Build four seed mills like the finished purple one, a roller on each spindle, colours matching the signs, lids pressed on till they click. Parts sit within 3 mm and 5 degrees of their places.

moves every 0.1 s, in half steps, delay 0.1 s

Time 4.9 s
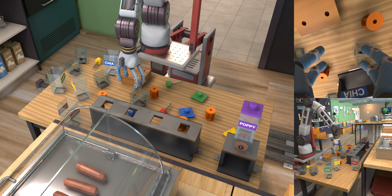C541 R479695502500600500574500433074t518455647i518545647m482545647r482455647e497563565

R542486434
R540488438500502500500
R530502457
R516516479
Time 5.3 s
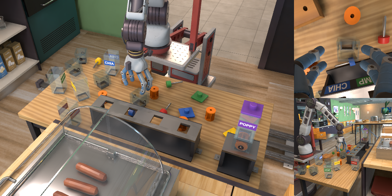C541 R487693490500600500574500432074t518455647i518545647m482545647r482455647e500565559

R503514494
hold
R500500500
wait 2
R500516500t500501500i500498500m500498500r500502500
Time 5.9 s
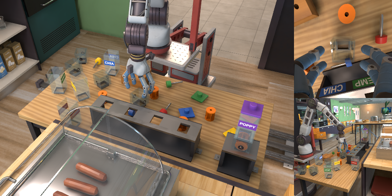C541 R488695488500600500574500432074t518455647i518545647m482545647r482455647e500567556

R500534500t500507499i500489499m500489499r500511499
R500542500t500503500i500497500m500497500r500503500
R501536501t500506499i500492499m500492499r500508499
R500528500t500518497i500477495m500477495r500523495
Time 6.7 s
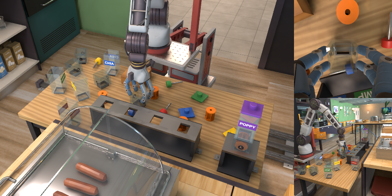C541 R488704488500600500574500432055t518464646i518535646m482535646r482464646e499570551

Rt500534488i500454480m500453480r500548479
hold
R500496500i500454480
R500474500r500546480
R500444500500502500500
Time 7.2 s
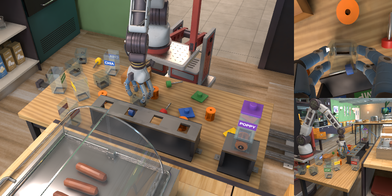C541 R488703489500600500574500432051t518466646i518533646m482534646r482466646e499570551

R503412497499512499500
R507400490499522499500
R516410476497532497500
R526434461497536497500
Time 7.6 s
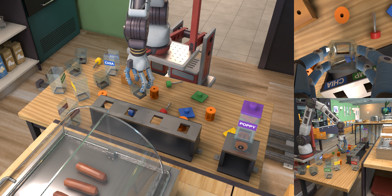C541 R489686487500600499566499425051t518466646i518533646m482533646r482466646e501565560

R535458450497540497500
R540476441497540497500
R543488438497540497500
R543490436497540497500
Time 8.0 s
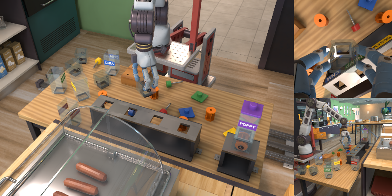C541 R497678477502600497543496410051t518466646i518533646m482533646r482466646e503565560

R543492436497540497500
R543492436496540496500
R543492438496540496500
R545492437496540496500
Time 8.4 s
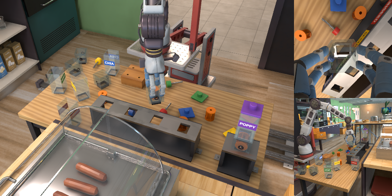C541 R505677464503600495516494401051t518466646i518533646m482533646r482466646e506569552

R545492437496540496500
R545492437496540496500
R542492437497540494500
R543492436497540494500
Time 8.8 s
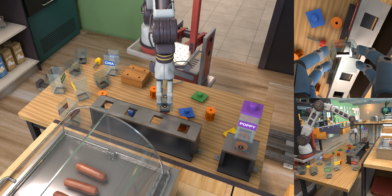C541 R515675451503600492488492401051t518466646i518533646m482533646r482466646e509573544

R548492431497538494500
R553490426496534496500
R549492430497526497500
R540494441497516497500
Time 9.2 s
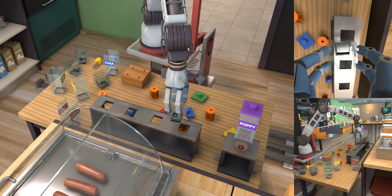C541 R524674437504599489463491408051t518466646i518533646m482533646r482466646e513580535

R523508464
R510518485
R503516497500500500500
hold
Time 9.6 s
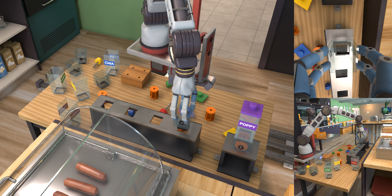C541 R529675430504599488459491409051t518466646i518533646m482533646r482466646e516586528

hold
hold
hold
R500510503
R503518503
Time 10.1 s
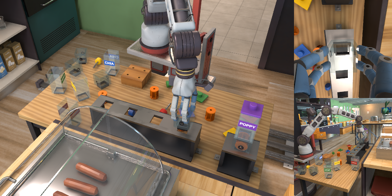C541 R529676430504599489459491409051t518466646i518533646m482533646r482466646e516587528

R503520503
R501514504
R498508507
R496504510501500501500
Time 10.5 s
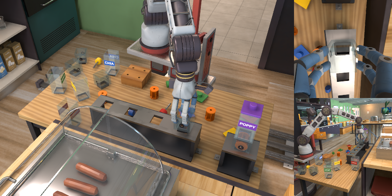C541 R529680431504599489459491409051t518466646i518533646m482533646r482466646e516587528

R496500510503500503500
R497502506506500503500
R500504500511500503500
R501506496515500504500
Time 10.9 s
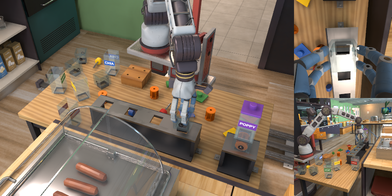C541 R529680432503599490459492409051t519467646i518534646m482534646r482467646e516587528

R503508494517500506500
R501510496514500506500
R503514494
R503516494
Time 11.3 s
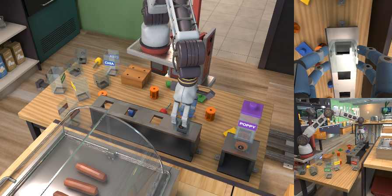C541 R529681431500600499458499409051t519467646i518533646m482534646r482467646e518592523

R501512496
hold
hold
Rt500524493i500463487m500463487r500536487
Rt500508499i500487498m500487498r500513498
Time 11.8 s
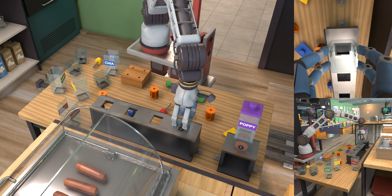C541 R530683430499600500459500409054t518465646i518535646m482535646r482465646e518595521

Rt500499500i500500501m500500501r500500501
R500502500m500501500
Ri500500499r500500499
Rt500500499i500500499m500500499r500500499
Rt500498500i500502500m500502500r500498500
Rt500495500i500505500m500505500r500495500
Rt500495501i500506500m500505500r500494500
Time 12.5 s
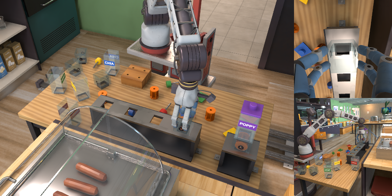C541 R530683430500600500459500409057t518463645i518536646m482537646r482464646e518595521

Rt500497501i500504500m500503500r500496500
R500494500r500499500
R500470500
R500444500
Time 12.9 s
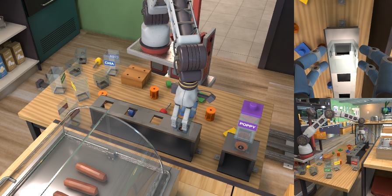C541 R529683430500600500459500409067t518459647i518541646m482541646r482459646e518595521

R496434504
R490444510m500501500r500499500
R473470529
R457496550501502501500t500498500i500501500m500502500r500498500
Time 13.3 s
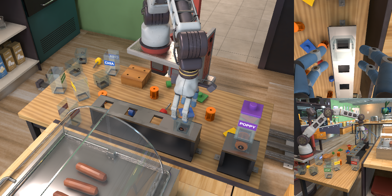C541 R529671431500600500459500409067t518459647i518541646m482541646r482459646e517591524

R437516570501504501500
R427520580500506500500i500502500
R420522587500510500500t500499500i500502500m500502500r500498500
R420522589500512500500t500499500
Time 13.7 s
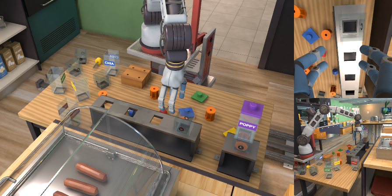C541 R517673443499600500456500410069t518457647i518542646m482542646r482457646e512581534

R420522589501514499500t500498500i500502500m500502500r500498500
R421522588500514500500
R422522587500512500500
R421522588501512501500
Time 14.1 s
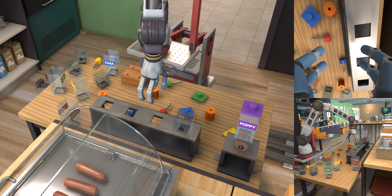C541 R501677461500600500448500415073t518456647i518544646m482544646r482456646e505572546

R420522587503512500500
R420522587500514500500
R421520588500514500500
R421520588500514500500
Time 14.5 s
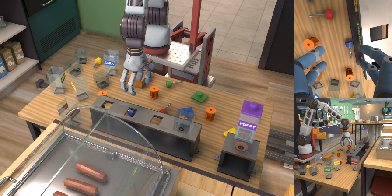C541 R485682479500600500441500419074t518455647i518544646m482544646r482455646e499566557

R420522587501512501500
R421522588501512501500
R421522588501512501500
R421522588500514500500
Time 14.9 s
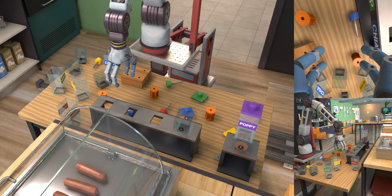C541 R469686497500600500434500425074t518455647i518544646m482544646r482455646e494563566

R420522587500512500500
R422522584501508501500
R431518575501504501500
R444518563501502501500
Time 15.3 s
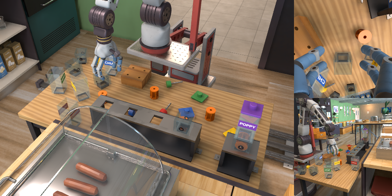C541 R453690514501600499428500431074t518455647i518544646m482544646r482455646e489562573

R464520540
R483524517
R496516504
hold
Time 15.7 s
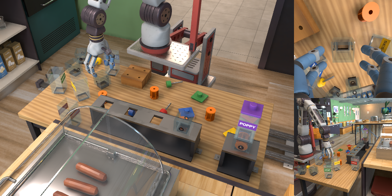C541 R444694523500600500427500431074t518455647i518544646m482544646r482455646e485562574

hold
hold
R500516500500502500500t500502500i500497500m500497500r500503500
R499530499t500507500i500490500m500490500r500510500
R499540499t500503500i500497500m500497500r500503500
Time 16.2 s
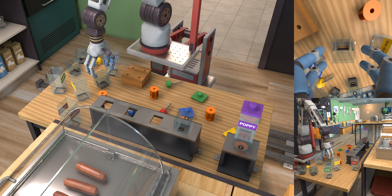C541 R444696524500600500427500431073t518455647i518544646m482544646r482456646e484563573

R500536500t500508499i500490499m500490499r500510499
R500528500t500501500i500499500m500499500r500501500
R500516500t500504500i500496500m500496500r500504500
Rt500505501i500500501m500501501r500500501
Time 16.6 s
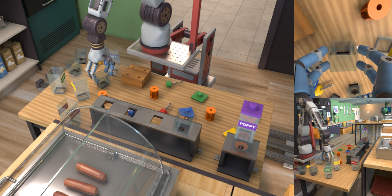C541 R444703523500600500427500432058t518463646i518536646m482536646r482464646e481565569

Rt500505500
Rt500506499i500490499m500490499r500510499
Rt500517496i500470492m500470492r500528493
Rt500529490i500455482m500455482r500543483
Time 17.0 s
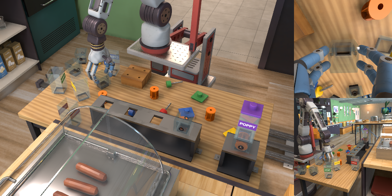C541 R444704523500600500427500432055t518465647i518536647m482536647r482465647e480565568

R500496500t500533487i500453478m500453479r500546479
R500472500i500454479m500455480
R503444497t500532488r500546480
R509430489r500545480
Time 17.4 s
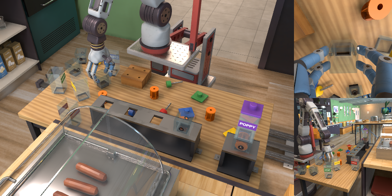C541 R444702523500600500427500432051t518466646i518533646m482534646r482466646e481565569

R519434473
R539450448499496499500
R555466424499492499500
R566476410497488497500
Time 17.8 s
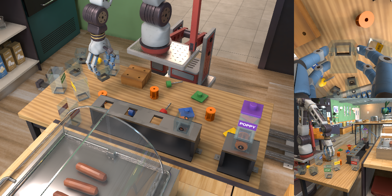C541 R448689518500600499427500431051t518466646i518533646m482534646r482466646e488561575

R569476408496486499500
R571474406494484497500
R571474406494484497500
R571474406494484497500
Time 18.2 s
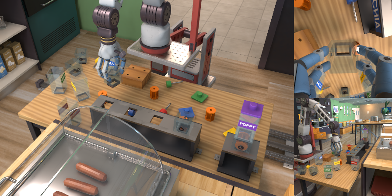C541 R462684500501600498434499425051t518466646i518533646m482534646r482466646e492563569

R571476406494486500500
R568476406494486500500
R568476406493484498500
R569474408494484497500
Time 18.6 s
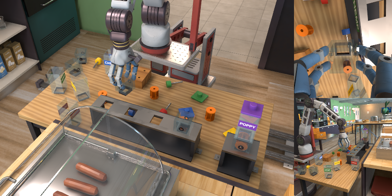C541 R476679481502600495442497418051t519466646i518533646m482534646r482467646e496565561

R571474406496484499500
R571474406494486500500
R568476406493486498500
R568476409494488500500
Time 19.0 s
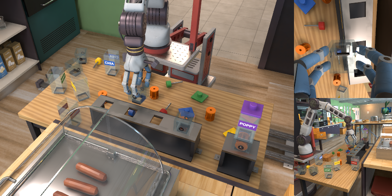C541 R491674462503600492452494413051t519466646i518533646m482534646r482467646e500569551

R563480413496490499500
R553488431497494500500
R535506452497496500500
R517524475
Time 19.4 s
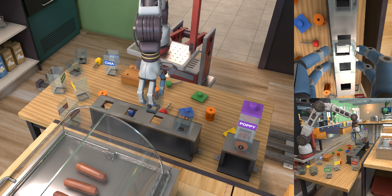C541 R503671445504599489458492410051t519466646i518533646m482534646r482467646e505576540

R506534492
R500526500
hold
hold
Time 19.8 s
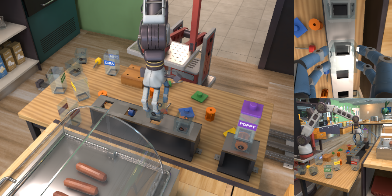C541 R506676441504599489459491409051t519466646i518533646m482534646r482467646e506578537

hold
hold
R500510500
R500520500
R500524500501502501500
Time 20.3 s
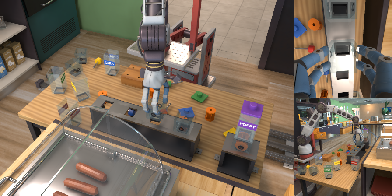C541 R505677441504599488459491409051t519466646i518533646m482534646r482467646e506579537

R499516501
R497508506
R496502510
R496502510503500500500
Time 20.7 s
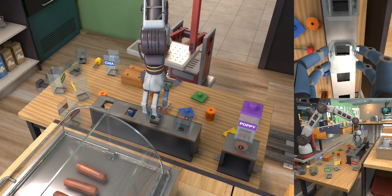C541 R505680442503599489458491410051t519466646i518533646m482534646r482467646e506579536

R498502507506500503500
R500504500510500504500
R501506496514500506500
R501508496517500506500t500531489i500455480r500544481
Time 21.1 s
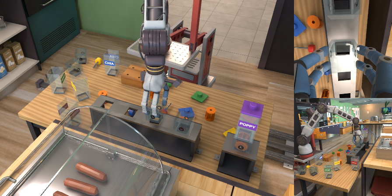C541 R505680442502600492458494409051t519467646i518534646m482534646r482467646e506580535

R501510496514500506500
R503514494
R503516494
R501510496503500500500
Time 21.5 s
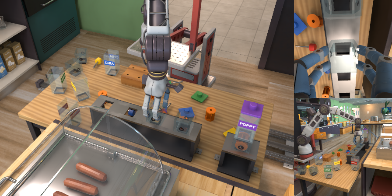C541 R506682441499600499459499409051t519467646i518533646m482534646r482467646e507584530

R500504497
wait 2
Rt500516496i500475493m500475493r500524494
Rt501500500i500499500m500499500r500501500
Rt500499500i500501500m500501500r500499500
hold
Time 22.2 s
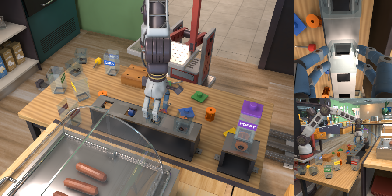C541 R506683441500600500458500409055t519464646i518535646m482535646r482464646e507585529

Rt499500500
Ri500500501m500501500r500500501
Rt500496500i500504500m500504500r500496500
Rt500494500i500506500m500506500r500494500
Ri500505500m500504500r500495500
Rt500498500i500502500r500498500
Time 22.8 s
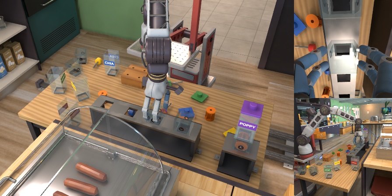C541 R506683441499600500459500409065t518460646i518540647m482540646r482460647e507585529

R500484500
R500458500
R494442506
R486448517
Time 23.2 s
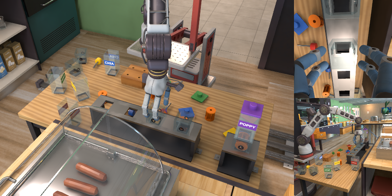C541 R506678441499600500459500409067t518459646i518541647m482541646r482459647e507584530

R467468535t500499500i500501500m500501500r500499500
R447488557501502501500
R430504574t500498500i500502500m500502500r500498500
R425510584500504500500
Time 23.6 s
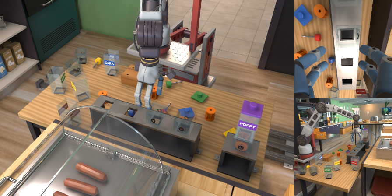C541 R498673449499600500458500409068t518458646i518542647m482541646r482458647e504578537

R422510587500506500500i500502500m500502500r500498500
R422508587500506500500
R421510585501504499500t500498500i500502500m500502500r500498500
R421510585501506499500
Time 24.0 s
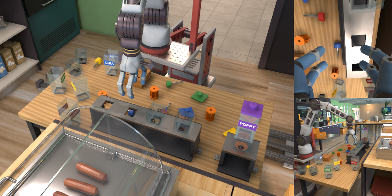C541 R482675467499600500455500411071t518457646i518543647m482543646r482457647e499571549

R421510585501506501500
R422508587501506501500
R422510587500506500500
R421510585500506500500
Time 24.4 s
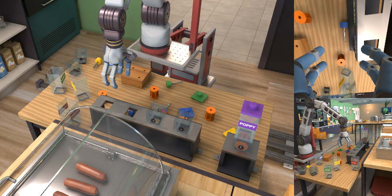C541 R466676484500600500451500413074t518455646i518545647m482544646r482456647e494566560

R421510585501506501500
R421510585501506501500
R422510587500506500500
R422508587500506500500
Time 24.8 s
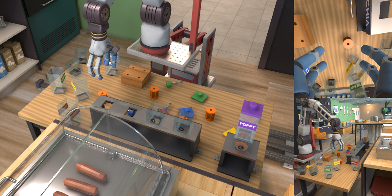C541 R450679501500600500448500415074t518455646i518545647m482544646r482456647e490563569

R421510585
R421510585501504501500
R421510585503506500500
R421508585503506500500
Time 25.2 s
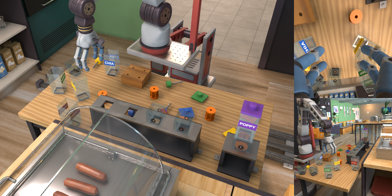C541 R434681519500600500445500417074t518455646i518545647m482544646r482456647e485562576

R421510585501506501500
R422510587501506501500
R424510585
R424512582500504500500
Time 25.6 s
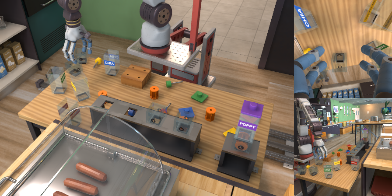C541 R418682536501600500441500419074t518455646i518545647m482544646r482456647e480562580

R437524567
R455546546
R478556524
R493554510
